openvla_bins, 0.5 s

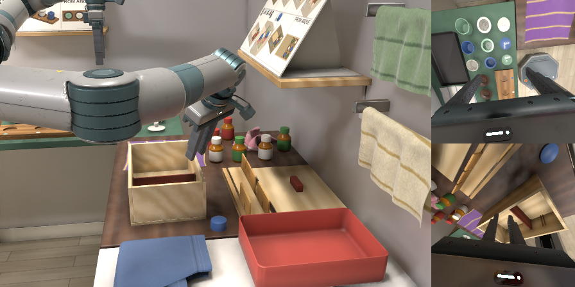R -50 20 1090, -28 69 67, -66 37 -65, 27. L -409 -304 1546, 0 94 35, 19 34 -92, 128. Base. Camera 532, 0 -94 -35

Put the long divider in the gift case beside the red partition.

149 125 131 142 167 171 53 128 128 128 128 128 128 255 128 128 128
